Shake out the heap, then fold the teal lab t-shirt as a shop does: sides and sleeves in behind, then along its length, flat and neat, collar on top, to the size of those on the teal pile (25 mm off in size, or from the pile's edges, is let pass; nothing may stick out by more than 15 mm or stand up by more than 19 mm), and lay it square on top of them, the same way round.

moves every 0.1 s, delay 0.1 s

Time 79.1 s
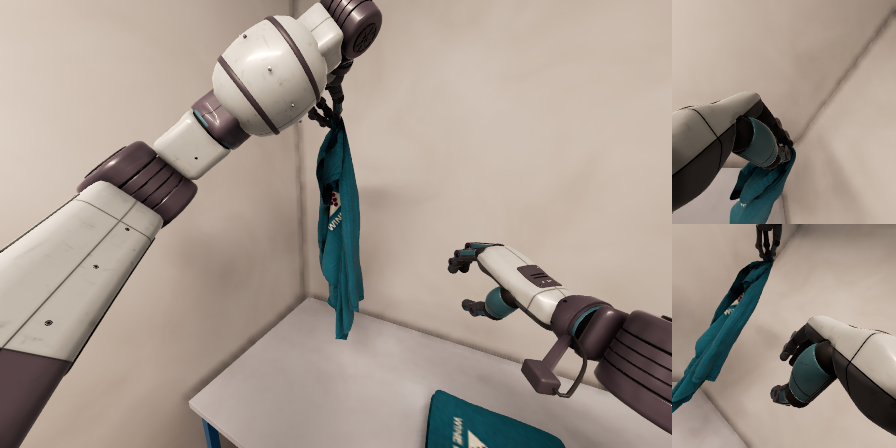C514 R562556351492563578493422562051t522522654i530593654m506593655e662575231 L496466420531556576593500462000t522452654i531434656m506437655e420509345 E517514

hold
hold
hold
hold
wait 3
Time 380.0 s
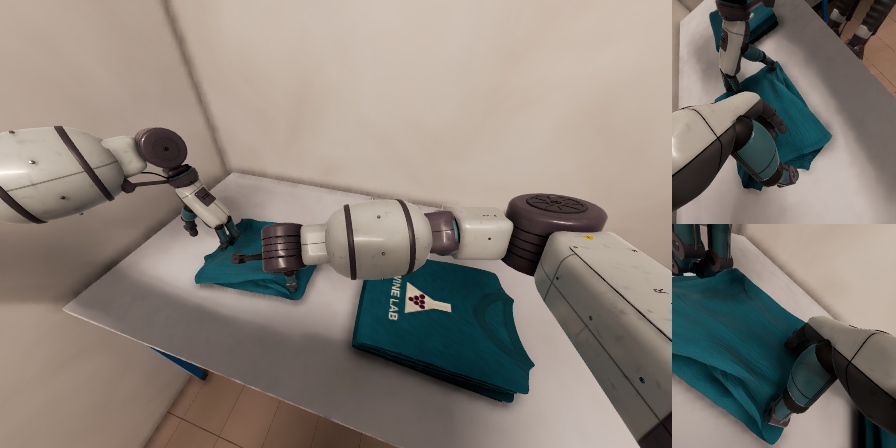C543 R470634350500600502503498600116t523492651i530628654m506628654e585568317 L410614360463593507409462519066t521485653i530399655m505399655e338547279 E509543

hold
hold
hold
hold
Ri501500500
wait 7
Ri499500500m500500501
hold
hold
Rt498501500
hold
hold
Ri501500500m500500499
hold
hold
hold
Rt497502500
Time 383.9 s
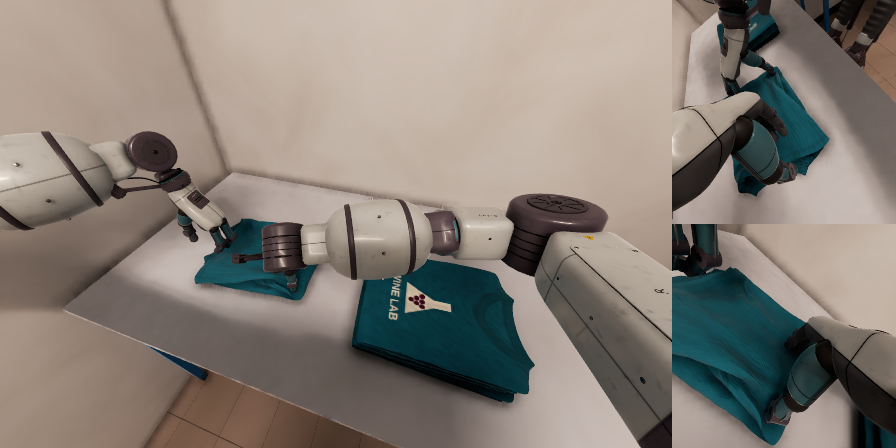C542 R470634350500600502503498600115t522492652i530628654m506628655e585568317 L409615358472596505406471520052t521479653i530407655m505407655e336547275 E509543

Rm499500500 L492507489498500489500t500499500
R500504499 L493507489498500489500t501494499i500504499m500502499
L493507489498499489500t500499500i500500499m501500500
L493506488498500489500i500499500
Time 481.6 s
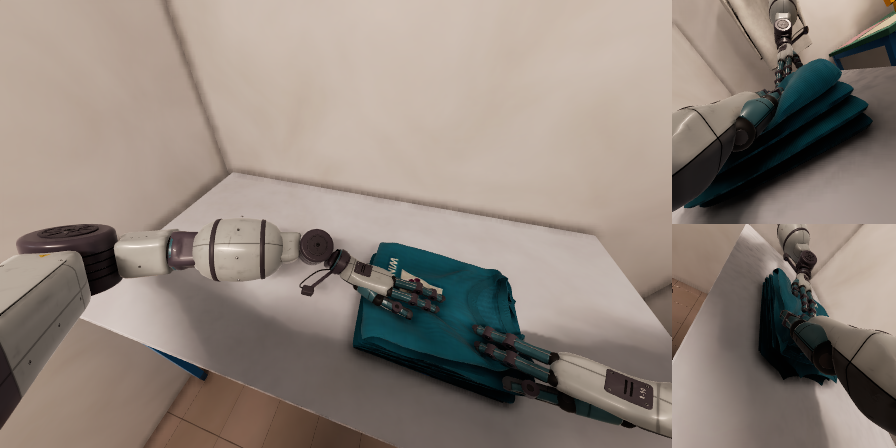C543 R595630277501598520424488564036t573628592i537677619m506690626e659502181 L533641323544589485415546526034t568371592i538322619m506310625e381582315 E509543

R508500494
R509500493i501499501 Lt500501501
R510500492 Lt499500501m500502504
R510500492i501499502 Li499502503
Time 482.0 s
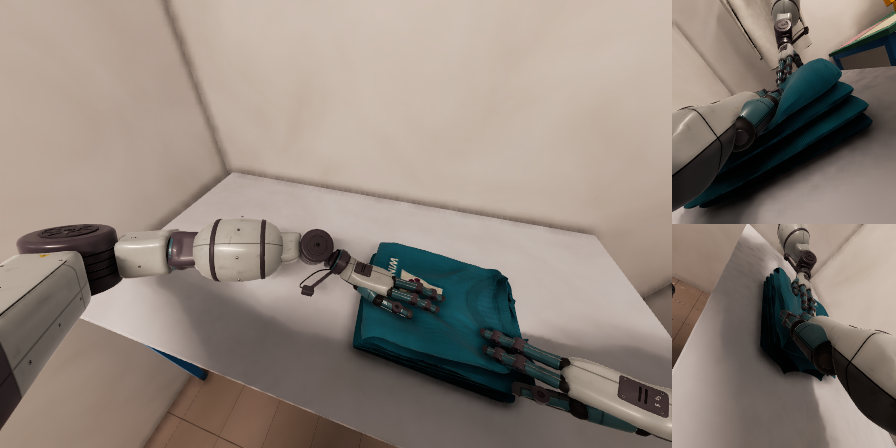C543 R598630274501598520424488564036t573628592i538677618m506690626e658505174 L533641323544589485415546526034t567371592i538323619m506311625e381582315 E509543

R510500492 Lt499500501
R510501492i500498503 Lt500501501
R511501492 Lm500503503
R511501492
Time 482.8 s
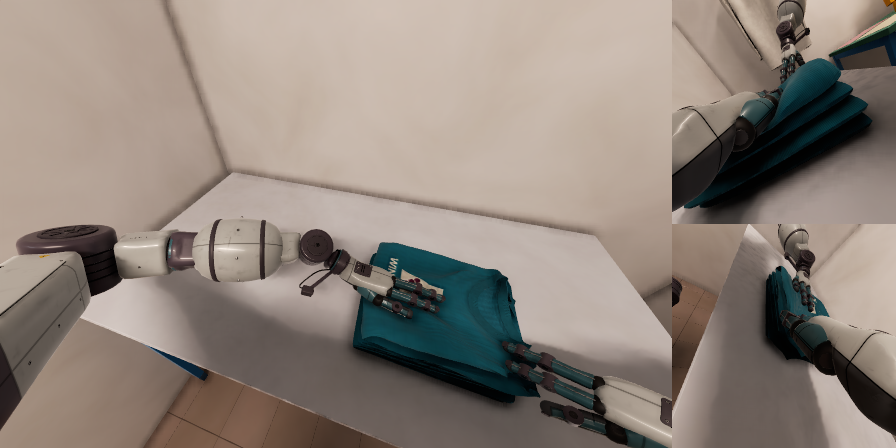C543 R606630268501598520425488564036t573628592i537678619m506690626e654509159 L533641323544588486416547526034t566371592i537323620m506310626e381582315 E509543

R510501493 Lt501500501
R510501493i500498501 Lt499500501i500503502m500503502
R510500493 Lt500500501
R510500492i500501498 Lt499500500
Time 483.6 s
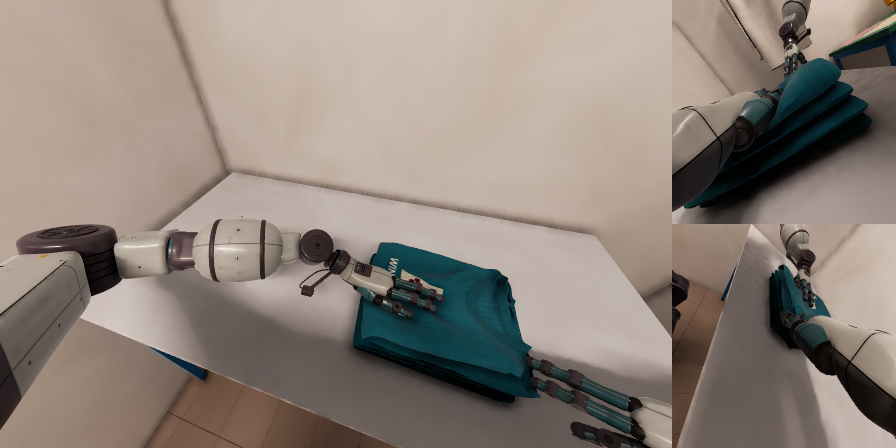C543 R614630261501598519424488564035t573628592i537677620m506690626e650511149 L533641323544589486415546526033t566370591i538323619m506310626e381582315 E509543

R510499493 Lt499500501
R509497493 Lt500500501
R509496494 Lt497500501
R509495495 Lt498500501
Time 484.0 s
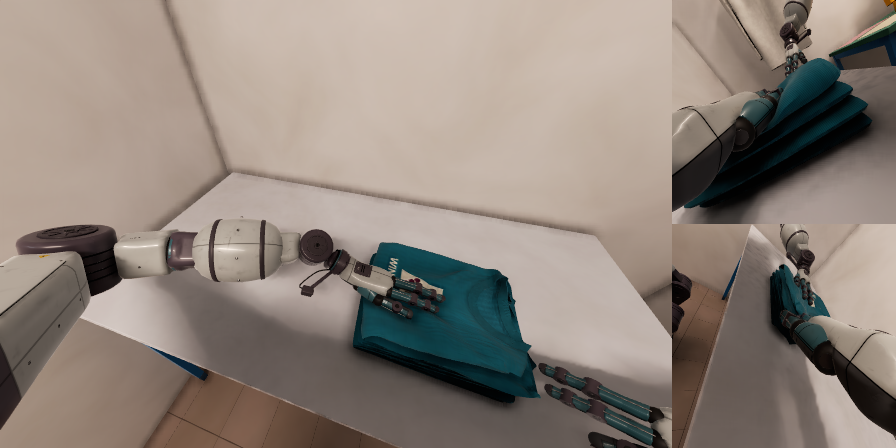C542 R618629258501598519424488564035t573628592i537677619m506690626e647511145 L533641323544588486415547526033t566370592i538323619m506310626e381582315 E509543

R510494496
R508493498
R507492502
R505491505
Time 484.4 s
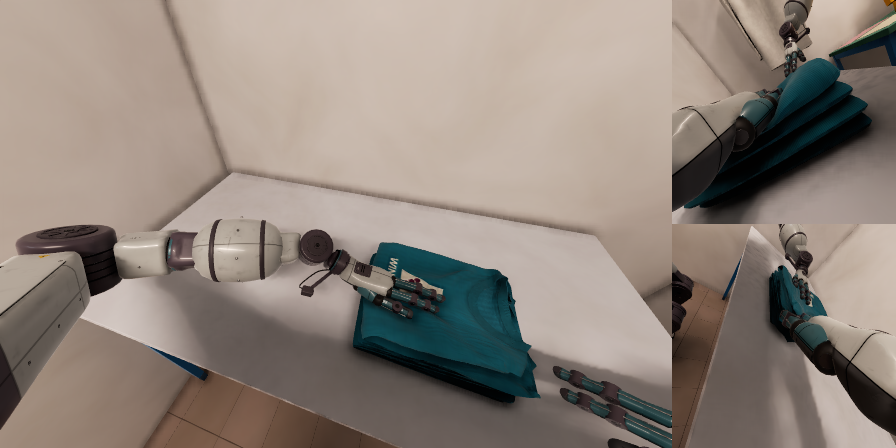C542 R621627257501598519424488564035t573628592i537677619m506690626e645511141 L533641323544588486416547526033t565370592i538323619m506310626e381582315 E509543

R505490506
R504490506 Li500502503
R504490505
R504490506
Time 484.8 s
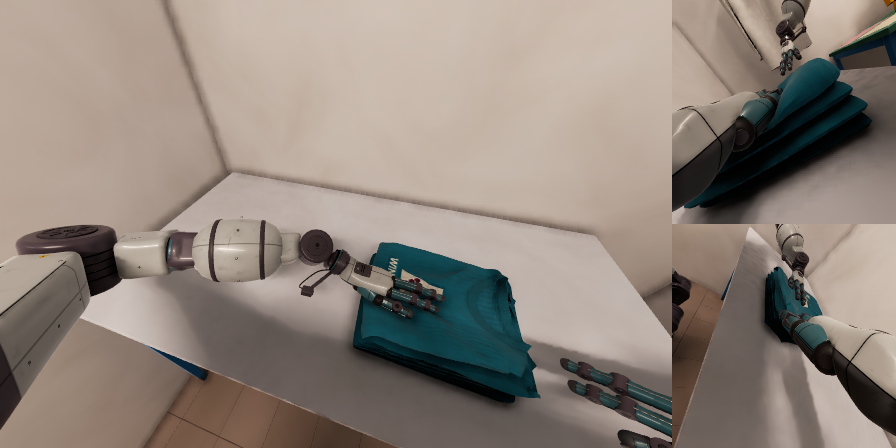C543 R623622259501598519424488564035t573628592i537677619m506690626e644510141 L533641323544588486416547526033t565370592i538323619m506310626e381582315 E509543

R505490506
R504491506
R504492505 Li500502502
R503494504e500496502
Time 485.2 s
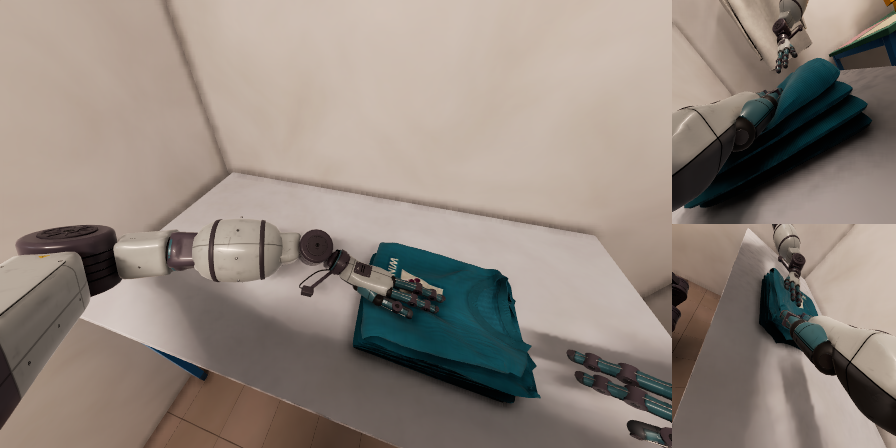C542 R625618261501598519424488564035t573628592i537677619m506690626e644509141 L533641323545588486416547526033t565370592i538323620m506310626e381583315 E509543

R503495503
hold
hold
hold
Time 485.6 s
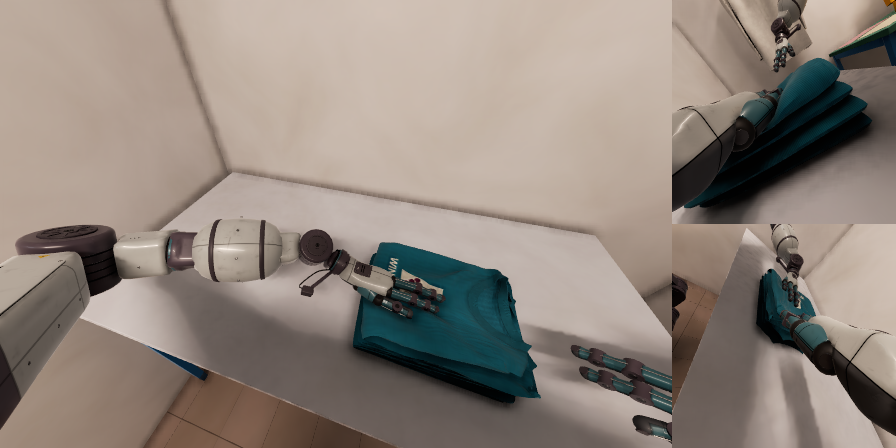C543 R626616262501598519424488565035t573628592i537677619m506690626e644508141 L533641323544588486416547526033t565370592i538323620m506310626e381582315 E509543

R501500508500498500500 Li500502502
R501499517500496500500 Lm501502503
R502498527500493500500
R502497534500492500500
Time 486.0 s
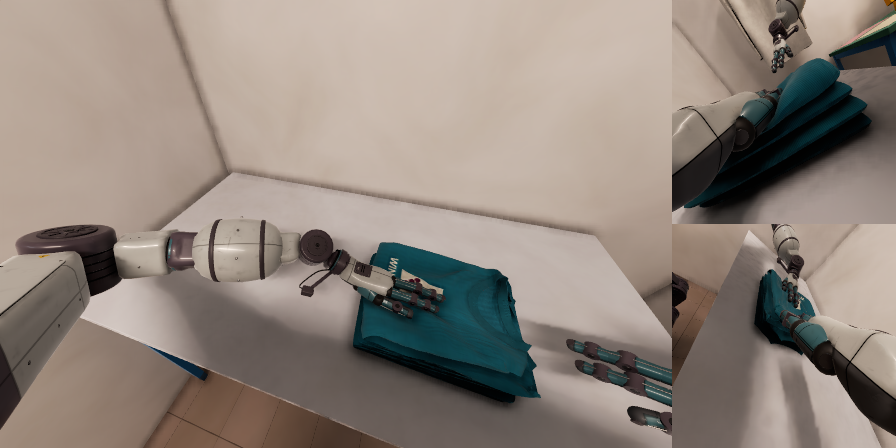C542 R626616266501598519422488562035t573628592i537677619m506690626e646510144 L533641323544588486415547526033t565370592i537323619m506310626e381582315 E509543

R503496540500491500500
R503496543500490500500
R503496545500489500500
R502496546500489500500
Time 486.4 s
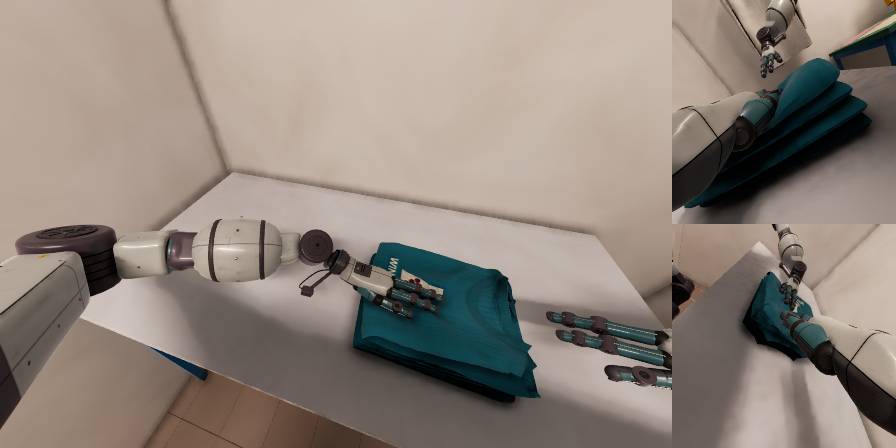C542 R627614283498598519414488550035t573628592i537677619m506690626e656517158 L533641323544588486416547526033t565370592i538323619m507310626e381582315 E509543

R500497546500489500500 Lm500503502
R497498545500489500500
R493500545499488500500
R489501544499488500500
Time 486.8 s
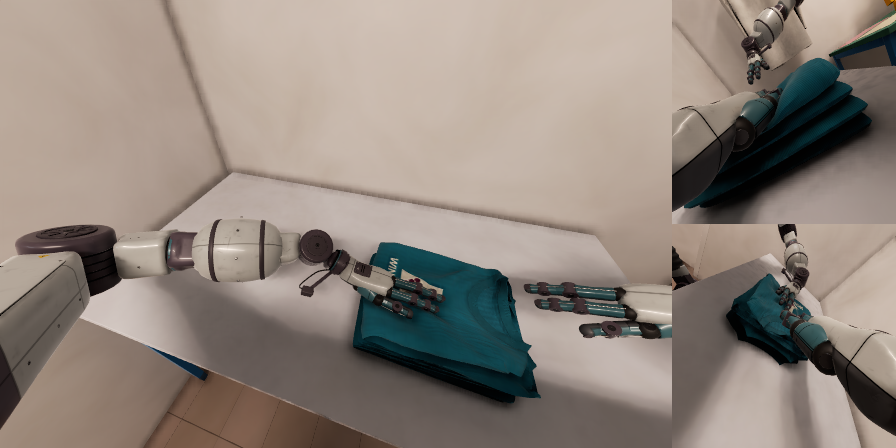C542 R626613301494598518407488535035t573628592i537677619m506690626e664529176 L533641323544588486416547526033t565370592i537323619m506311625e381582315 E509543

R487502544499489500500
R487502543500489500500
R487502541500490500500
R489502536500491500500 L500503501
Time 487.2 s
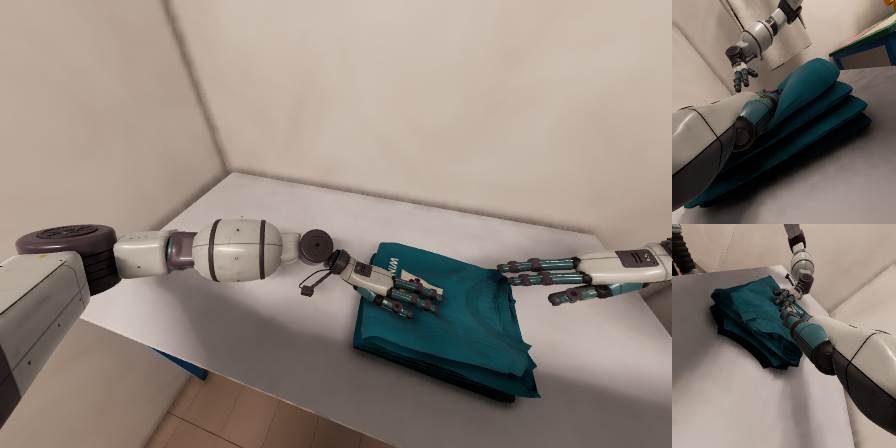C542 R621613319491598516403488519035t573628592i537677619m506690626e668542198 L533641323544589486415547526033t565370592i537323619m506311625e381582315 E509543

R491502528499493499500 Lm500502503
R494501520500495499500
R497500511
R499500504500499500500
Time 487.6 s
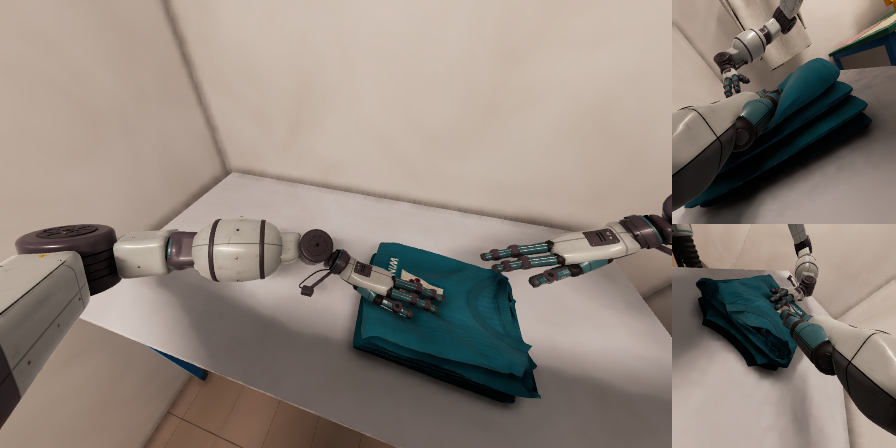C543 R617614329490598514401488510035t573628592i537677619m506690626e667551213 L533641323544589486415546526033t565370592i538323619m506310625e381582315 E509543

Lm500503503
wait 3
Lm500502503
hold
R500506500
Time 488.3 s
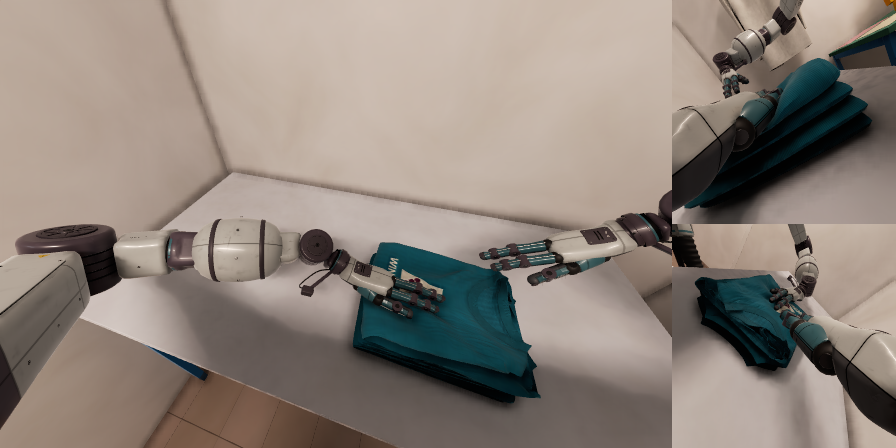C542 R617614330490598514401488510035t573628592i537677619m506690626e667552215 L533641323544589486415546526033t565370592i538323619m506310626e381582315 E509543

R500515500
R500522500
R500525500e500501501
R500519500
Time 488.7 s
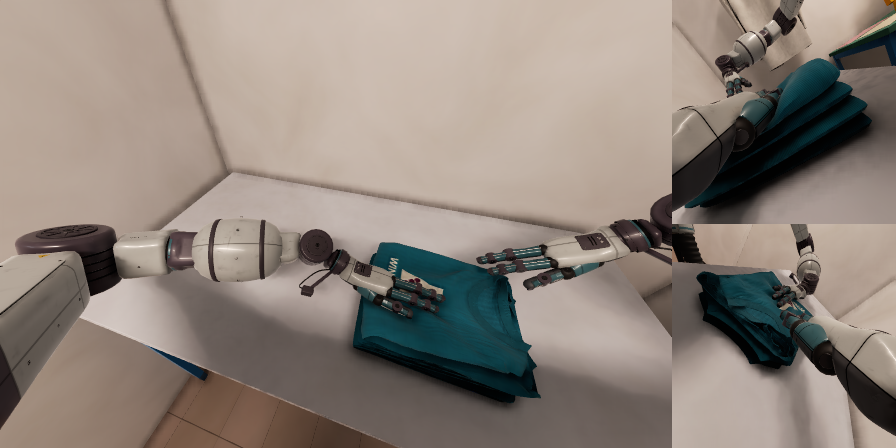C542 R617619329490598514401488510035t573628592i537677619m506690626e667553215 L533641323544589486415547526033t565370592i538323619m506310626e381582315 E509543

R500509500
hold
hold
hold
R500501500
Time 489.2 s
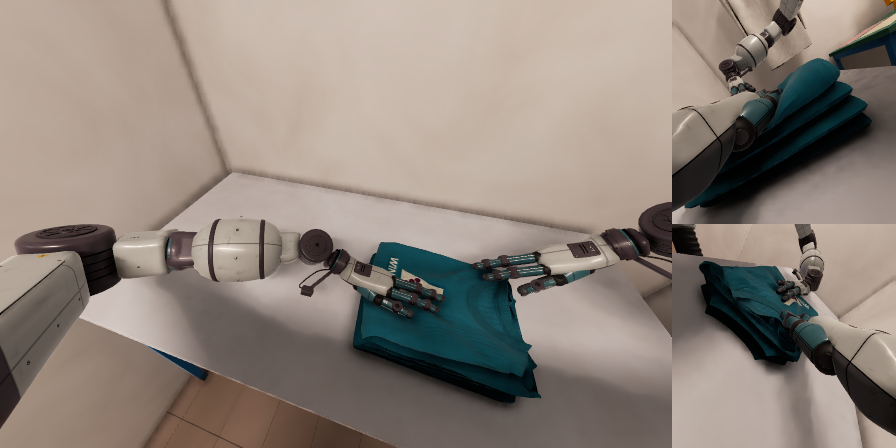C542 R617623329490598514401488510035t573628592i537677619m506690626e667553215 L533641323544589486415547526033t565370592i538323619m506310626e381582315 E509543

R501503500
R501505501
R501507501
R501507501 Lt499500500
R501507500 Lm500503502
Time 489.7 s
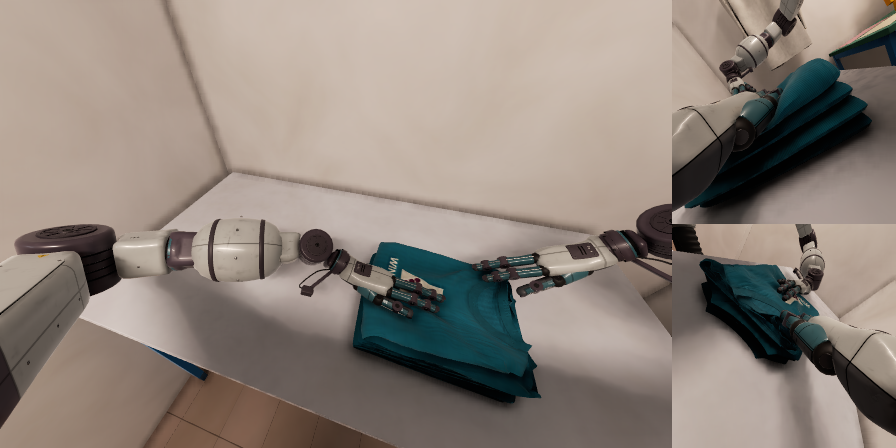C542 R617625329490598514401488510035t573628592i537677619m506690626e667553216 L533641323544589486415547526033t565370592i538323619m506310626e381582315 E509543

R501506500
R501507500500501500500
R501506501 Lt499500501
R501506501
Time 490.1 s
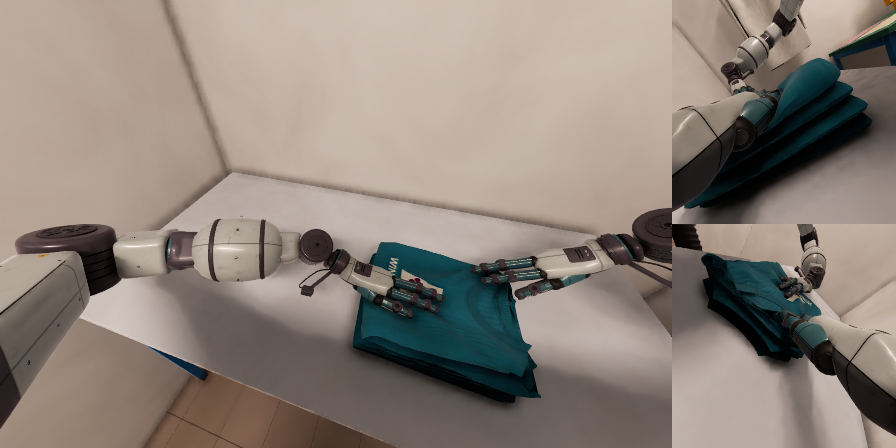C543 R618628329490598514401488510035t573628592i537677619m506690626e667554216 L533641323544589486415546526033t565370591i538323619m506311625e381582315 E509543

R501506501 Lm500502503
R501507500
R500506500
R500500500
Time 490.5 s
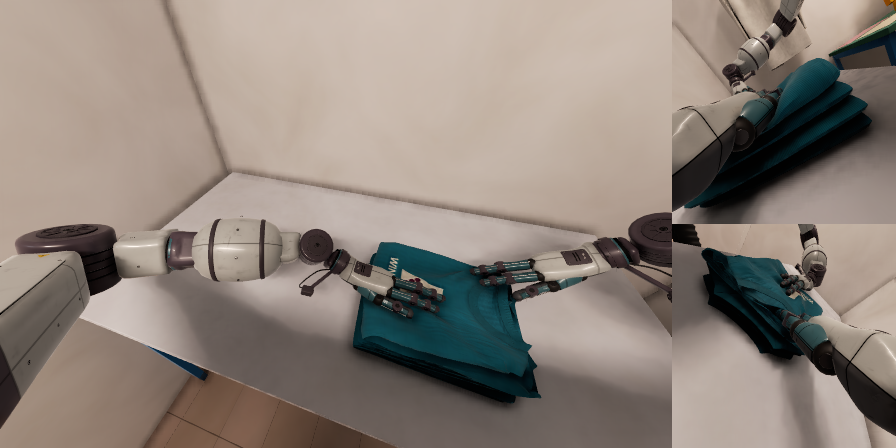C542 R618630329489598514401488511036t573628592i537678619m506690625e667554216 L533641323544589486415546526033t565370591i537323619m506310625e381582315 E509543

hold
Ri501499501m500498501 Lt499500501i501502503
Rm500498501
R500501501i501499501
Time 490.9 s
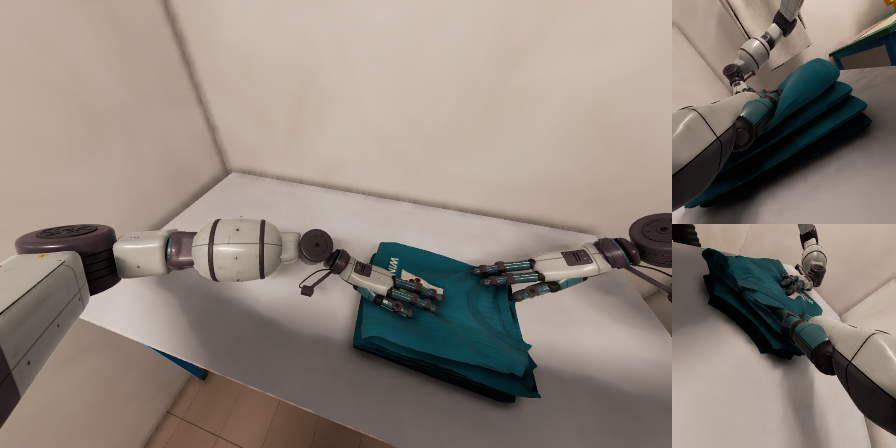C542 R618630329489598514401488511036t573628592i537678619m506690625e667554216 L533641323544589486415547526033t565370592i538323619m506310626e381582315 E509543

Ri500499501m500499501 Lt500501501
Lt501501501i500502502
R502501500 Lm499502503
R504501500i500500501m500499502 Lt500500501
R507500500
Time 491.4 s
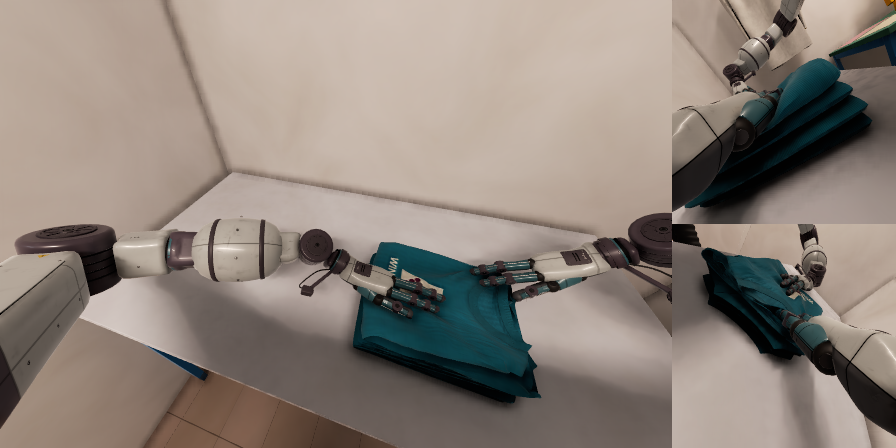C542 R618630329489598514401488511035t573628592i538677619m506689625e667554216 L533641323544588486415547526033t566370592i538323620m506310626e381582315 E509543

R509500499m500499502 Lt500501501
R511500499 Lt502502500
R512500499 Lt503502500
R513500499i500499501 Lt501500501
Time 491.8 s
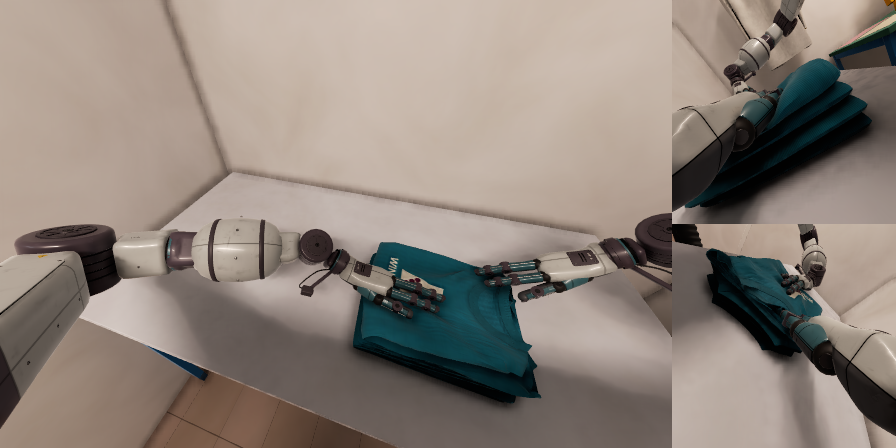C542 R621630329489598514401488511036t573628592i538678619m506690626e667554215 L533641323544588486416547526033t566370592i538323620m506310626e381582315 E509543

R513500499
R513500500 Lt501501501
R513500500 Lt500501500i499502502
R513501500
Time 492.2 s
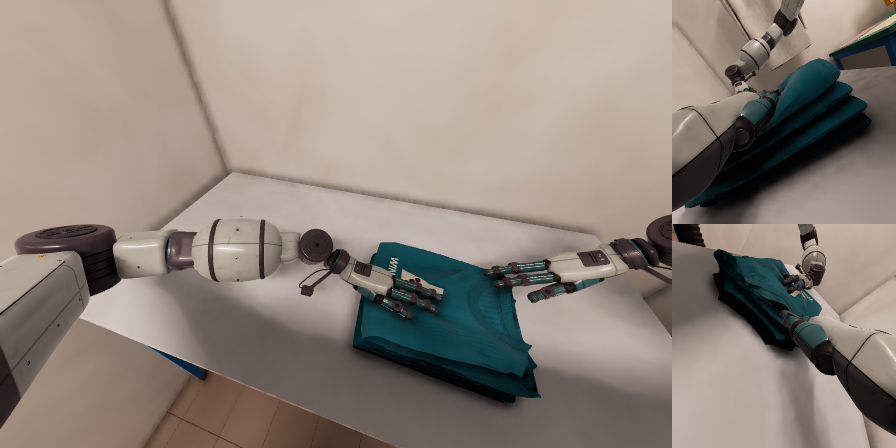C542 R627629329489598514401488511035t573628592i538677620m506689626e667554214 L533641323544588486416547526034t568370592i538323620m506310626e381582315 E509543

R513501499 Lt503501500m500503502
R513501499 Lt502501501
R513500499 Lt501501501
R512501500i500500499
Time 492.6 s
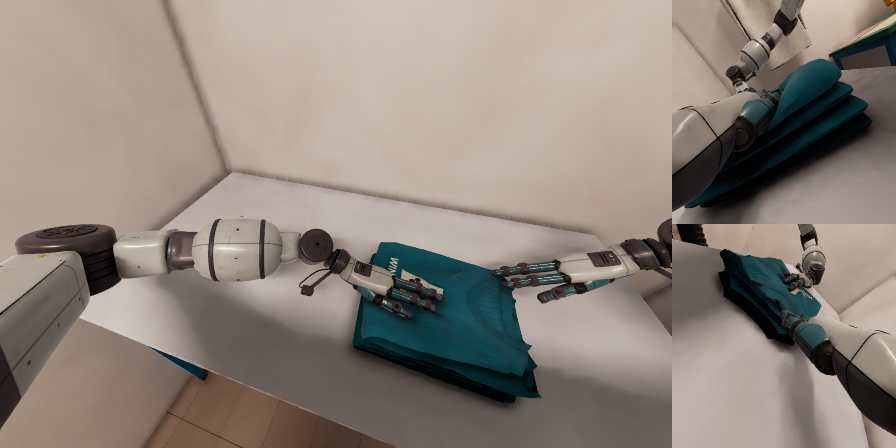C543 R632630328489598514401488511035t573628592i538677620m506689626e667553214 L533641323544589486415547526033t568371591i538323619m506311626e381582315 E509543

R513501500
R512501500 Lt499500501
R512500499m500500499
R513500499 Lm500502503
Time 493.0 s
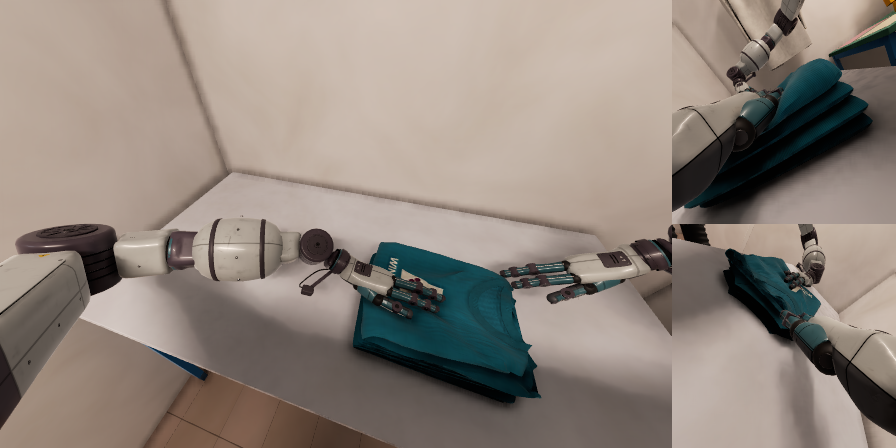C543 R637630328489598514401488511035t573628592i538677619m506689627e667554214 L533641323544589486415546526034t567371592i538323619m506311625e381582315 E509543

R513500499m500501499
R512500499500499500500 Lt501500500
R512500499
R512498499
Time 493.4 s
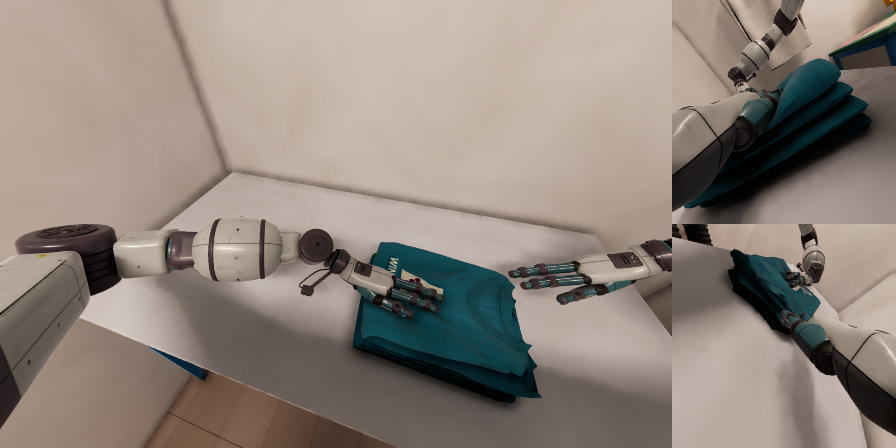C542 R642630327489598514401488510035t573628592i538677619m506690625e667554214 L533641323544589486415546526033t567370592i537323619m506310626e381582315 E509543

R512497499
R512496498 Lt498500501i500502502
R511496498 Lt499500501
R509494498
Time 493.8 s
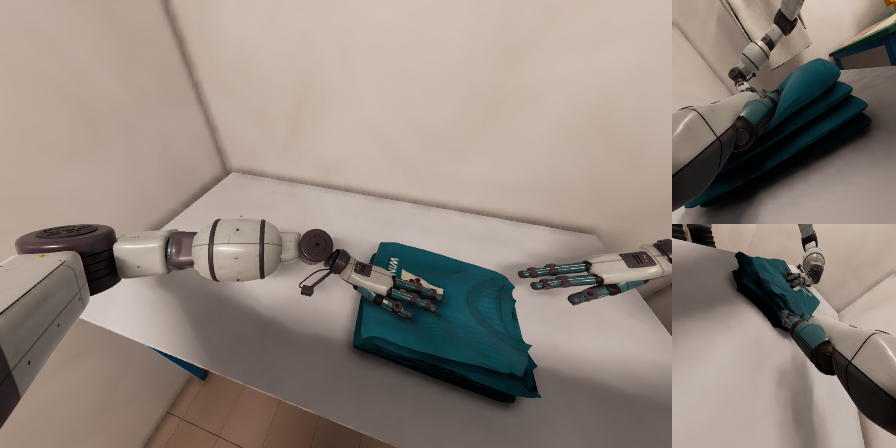C543 R647628327489598514401488510035t573628592i538677619m506690626e667553213 L533641323544589486416547526033t567370591i537323619m506310626e381582315 E509543

R506492498
R503490497 Lt501501501
R501489497 Lt502502501
R500488497
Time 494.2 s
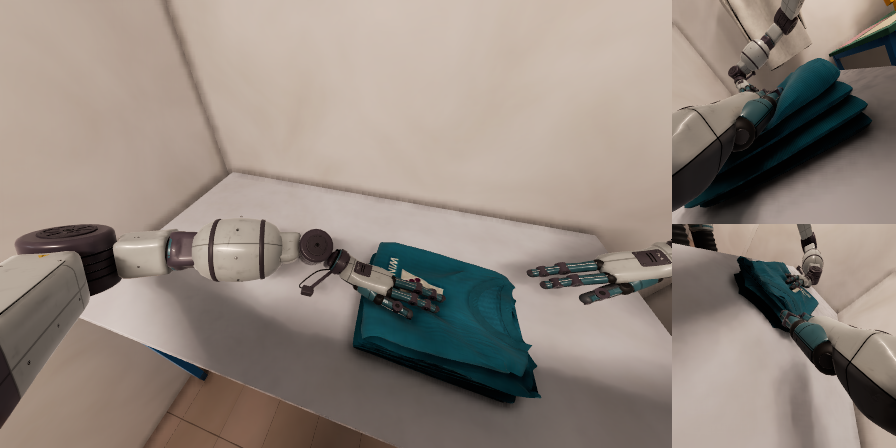C543 R650625325489598514401488510035t573628592i538677619m506690626e667552212 L533641323544589486415547526033t567370592i538323619m506310626e381582315 E509543

R500488497 Lt501501501
R500488496 Lt502501501m499502503
R500489496 Lt501501501
R500489497
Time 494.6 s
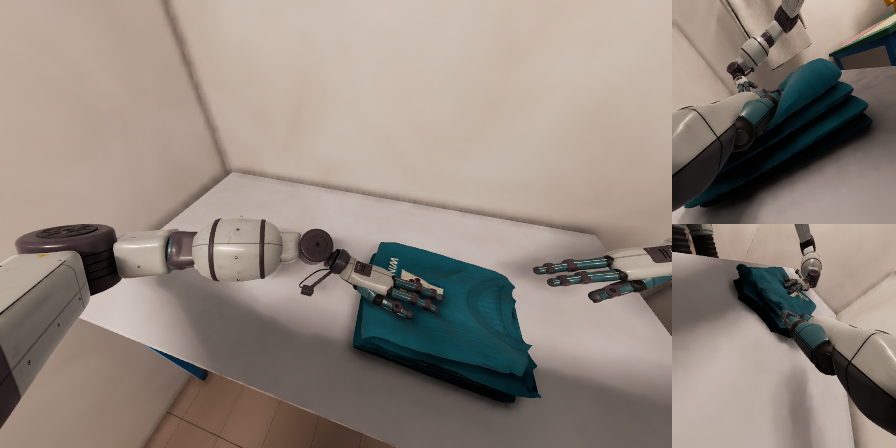C543 R650620324490598514401488510035t573628592i538677619m506690626e668550210 L533641323544589486415546526034t568371592i538323619m507310626e381582315 E509543

R500490497
R501492498 Lt500500501
R501494499
R500497499
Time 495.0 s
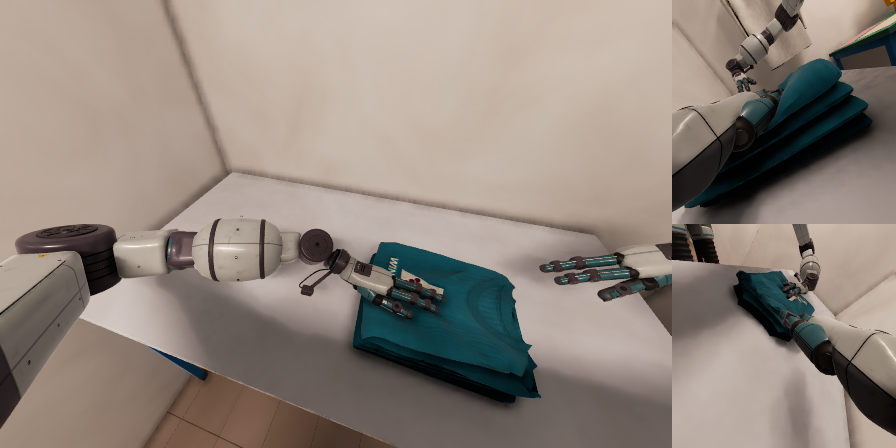C543 R650616322490598514401488510035t573628592i538677619m506690626e668549208 L533641323544589486415546526034t567371592i538323619m506310626e381582315 E509543

Lt499500500
Lt500501500
Li499502503
hold
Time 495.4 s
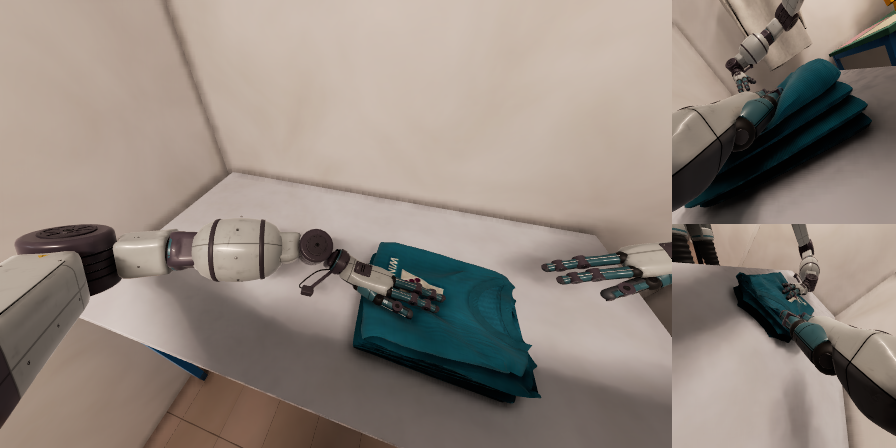C542 R650615322489598514401488510035t573628592i538677619m506690626e668548208 L533641323544588486415547526033t566370592i538323619m506310626e381582315 E509543

R500500501 Lt500500501m500503502
Lt501500501
hold
R501500501 Lt497499501
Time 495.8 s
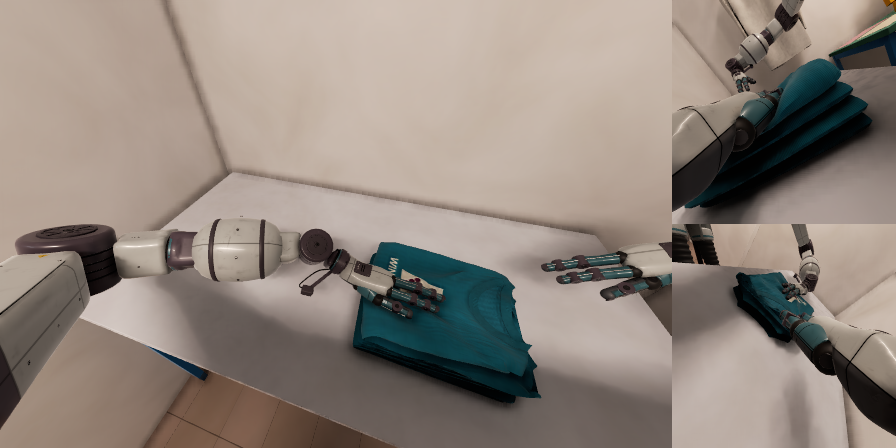C543 R650615322489598514401488510035t573628592i538677619m506690626e668548208 L533641323544588486416547526033t567370592i537323620m506311626e381582315 E509543

Lt499500500i500502502
Lt500501500
Lt502501500m500502503
Lt500500501
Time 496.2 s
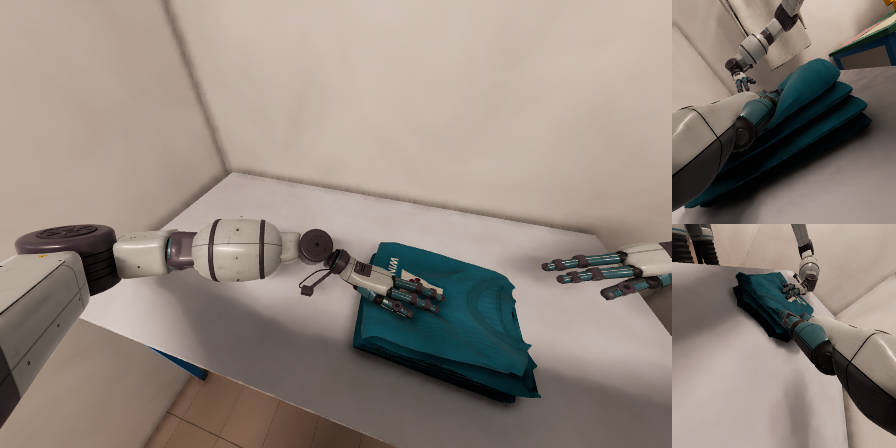C543 R650615322489598514401488510035t573628592i538677619m506690626e668548208 L533641323544588486416547526033t566370591i537323620m506311625e381582315 E509543

Lt501501501
Lt501501501
hold
hold
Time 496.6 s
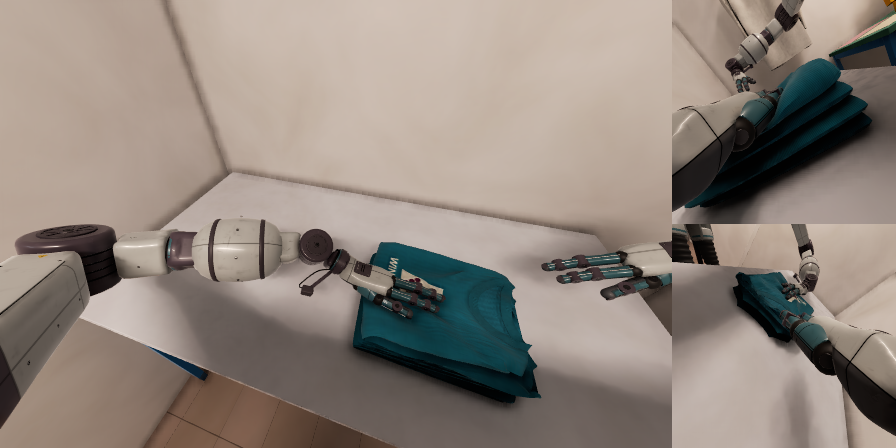C543 R650615322489598514401488510035t573628592i538677619m506690626e668548208 L533641323544589486415547526033t567370592i538323619m506310626e381582315 E509543

R495502501500501501500 L500500501
R490503502499501502500 L500496501501500501500
R485504503499502504500 L500491502
R481505504499502506500 L500487503t500501500
R477507504499503507500e500500503 L500483504500500500500t501500500i499500500m500500501
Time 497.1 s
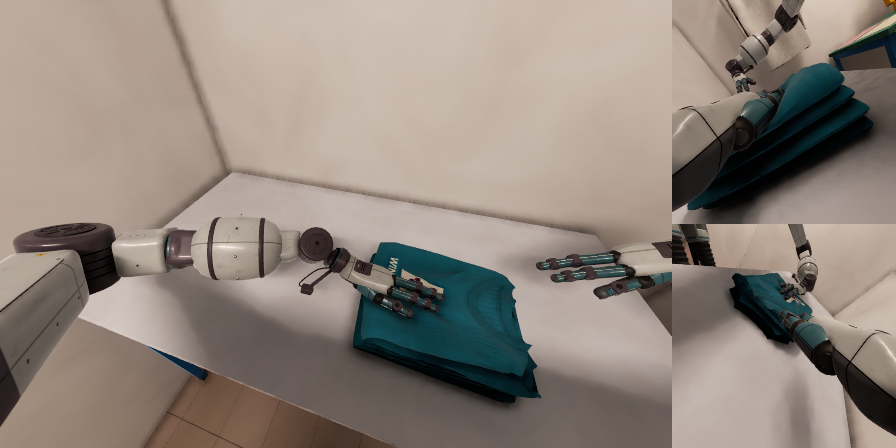C543 R646616323487598514402485511035t573628592i538677619m506690626e668549208 L533639323544589486415546527033t567371592i538324621m506312627e381581315 E509543

R474508504499503507500 L500483506500500499500t504500500i500499498m500498498
R473507504499503507500 L501487511i500498498
R472508504499503508500 L502492517t503501499e504496505
R473508505499503508500 L504495520m500501500
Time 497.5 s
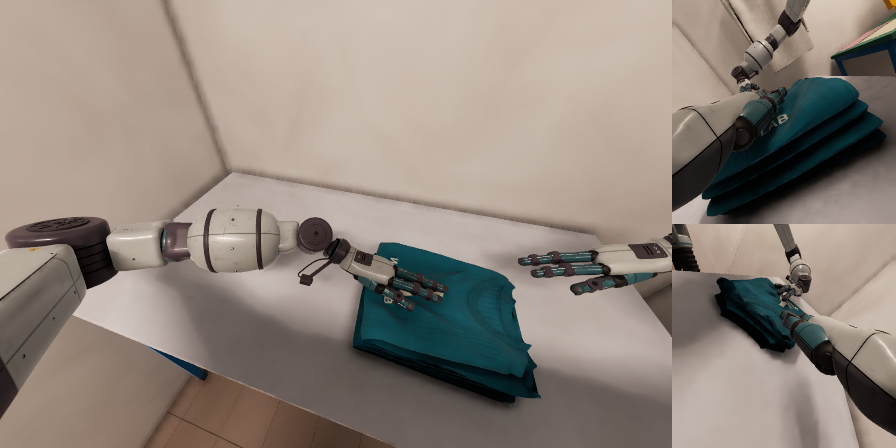C543 R636619325478597512404476516035t573628592i538677619m506690626e668550210 L533632326545588486416547527034t573372592i537323620m506313629e380579316 E509543

R473508504499502508500 L504495520t499499500m500501500
R473508504500502507500 L504496520m500496494
R473508504500503506500 L504496520t497498500i500500499
R473509504500503506500 L503498519t498499500i500501500e508499505
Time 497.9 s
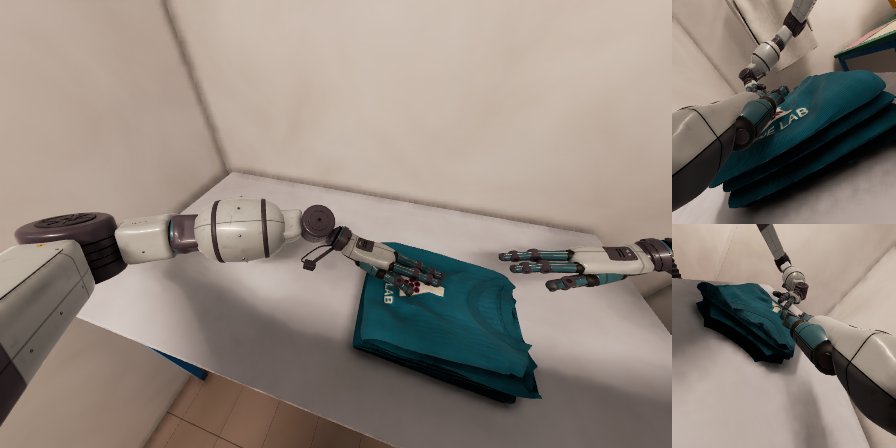C543 R624621326468594512408466520035t573628592i538677619m506690626e667552211 L534630334545588486416547527033t575373592i537322619m506317634e383578318 E509543

R473509504500502506500 L503500520
R473510504500502506500 L503502520t497499500m500501500
R473509504500502506500 L503505520t498500500i500499500m500496495
R474509504500503506500 L502505520t501501500
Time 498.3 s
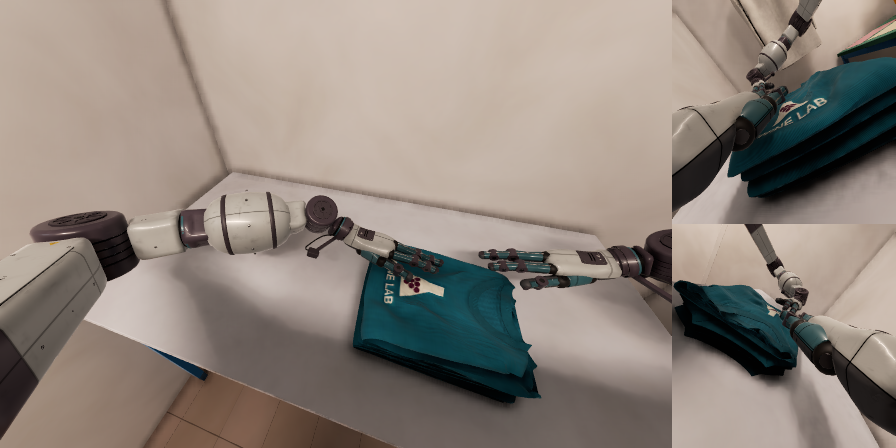C543 R612625328461591513412459523035t573628592i538677619m506690626e667555213 L536630342545588486416547527032t573372592i537323619m506315632e387579320 E509543

R473509504500502506500e499506506 L502505519t501500500e509502504
R474513503500502504500 L502510514e507503503
R478517503 L501515509m500501500
R486521502 L500518504
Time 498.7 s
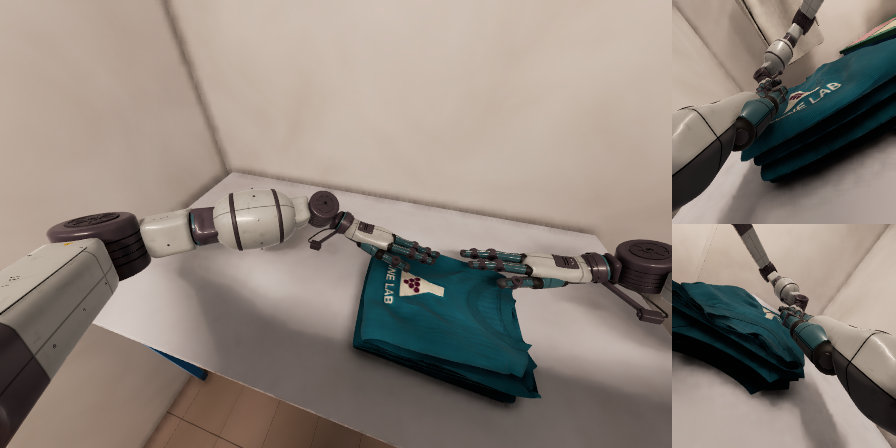C543 R601629330455588514416453526035t573628592i538677619m506690626e666558215 L536632350545588486416547527034t573372591i537322619m506314630e391581322 E509543

R493520501 L500516503m500496495
R497518500 L500514501t500501500
R499514500 L500510501t500501500m500493491
Lt499500500m500495493
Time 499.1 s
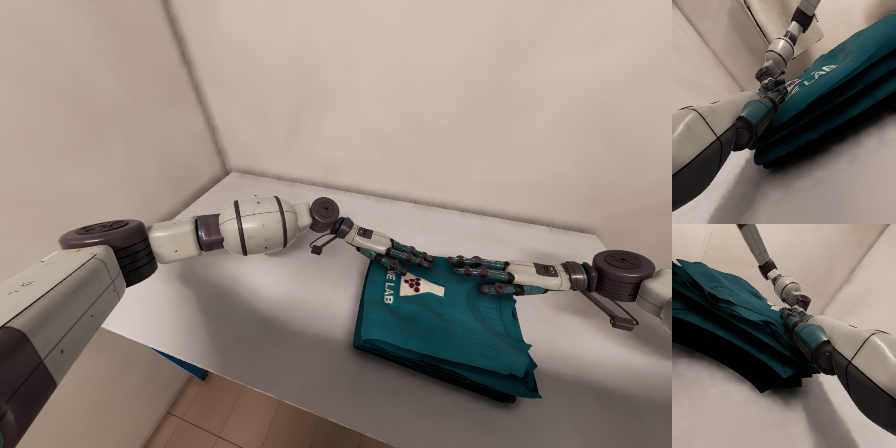C543 R597637330455588514416453527035t573628592i538677619m506690626e665562217 L536639351545588486416547527034t573372591i537322619m506314630e392585321 E509543

R500503500 L500504500m499499497
Lm499498496
Lm499498495
Lt501500501m499498494
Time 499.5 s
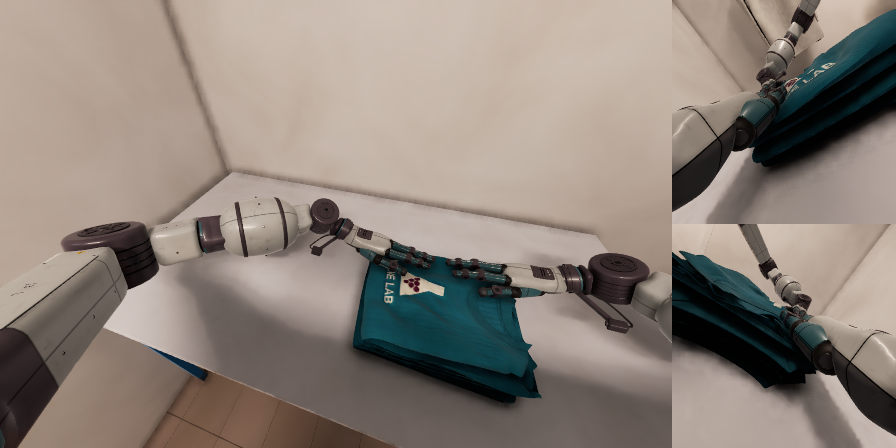C542 R597639330455588514416453527035t573628592i538677619m506690626e665563218 L536639351545588486416547527034t572372591i537322619m507312629e393586321 E509543

Lm499497491
Lm499496493
R500501500 L500504500i500501500m500500501
R500504501 L500505500m501502505
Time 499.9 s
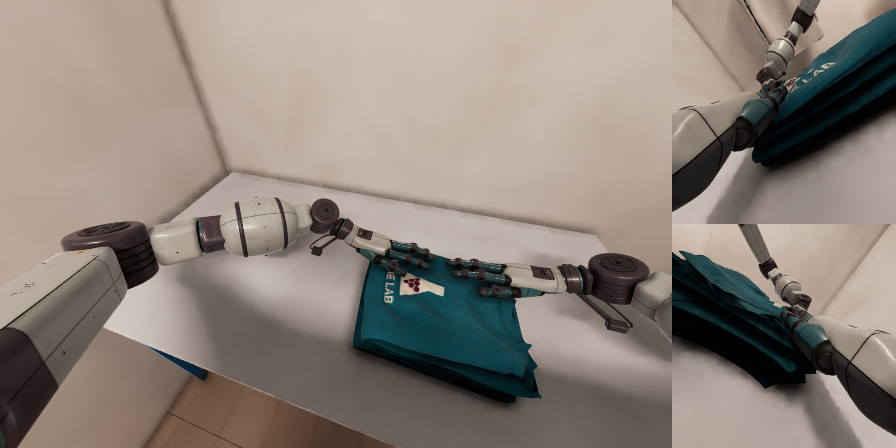C543 R597639330455588514416453527035t573628592i538677619m506690626e665563218 L536639351545588486416547527036t573372591i537322619m506308620e393586321 E509543

R500505501 L500506501t499500501m501504507
R500505501 L500506501m500503505
R500505500 L500507500m500501502
R500505500t499500500 Lt499500501i501501501m500500501
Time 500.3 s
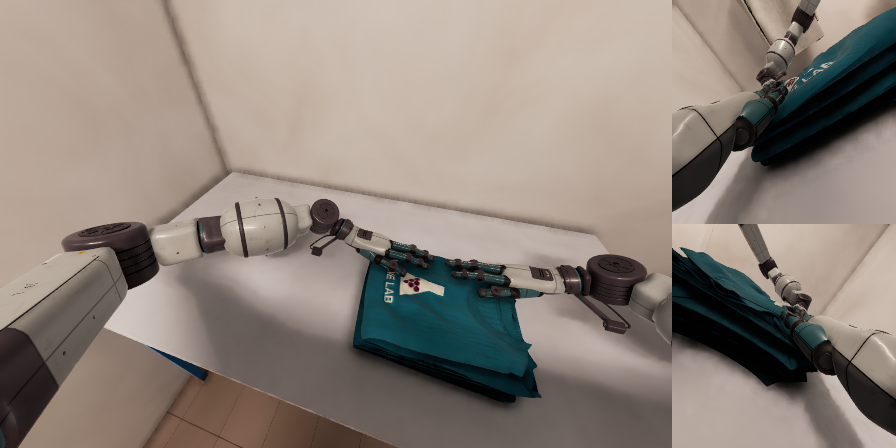C542 R597640331455588514416452527035t573628592i538677619m506690625e665564219 L536640352545588486416547527035t574372591i537323619m506311625e393586321 E509543

R500505501500500500500t499500500i500500501 L500507501
R500505501m500499501 Lt500501501
R500506501 L501508501t500501501i500500501
Lt499500501
